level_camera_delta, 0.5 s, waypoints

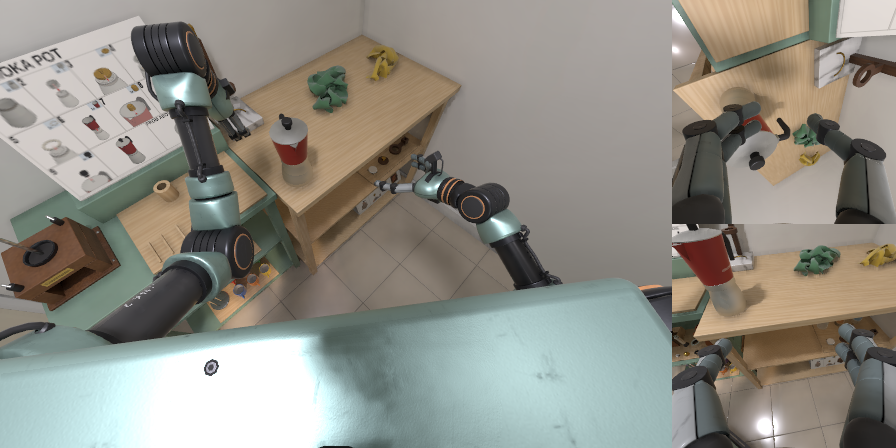R 169 513 430, -53 45 71, 80 1 60, 118, tips 0 -68 145, 12 67 146, -12 67 146. L -247 401 502, -2 87 49, -43 -45 78, 51, tips 0 35 145, 12 -33 146, -12 -34 146. Base. Camera 1429, 0 88 47, 100 0 0

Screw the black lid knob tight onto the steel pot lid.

R500500500500500500501t500499500i500500500m500500500 L473513469514500501501t500500500i500500500m500499500 B500500500
